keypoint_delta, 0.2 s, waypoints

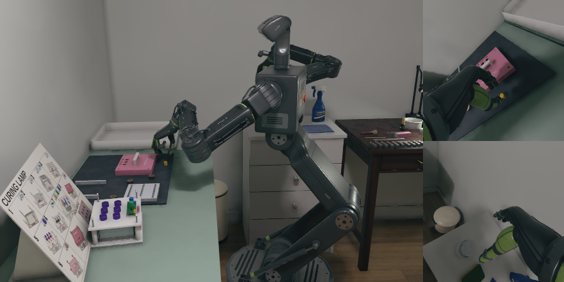R 284 403 2289, -1 100 1, -48 -2 88, 96, tips 15 -12 123, 21 106 124, 4 106 125, -13 107 122, -28 104 102. L -215 595 1669, -1 100 0, 100 1 -7, 25, tips 15 -27 125, 24 -66 125, 7 -67 126, -10 -40 66, -22 -39 60. Base. Camera 661, -1 31 95, 100 2 0

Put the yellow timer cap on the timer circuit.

R500500500t500500500i500500500r500500500 L500500499496500499505500499t500500500i500500500m500499500r500500499l500500500 B500500500
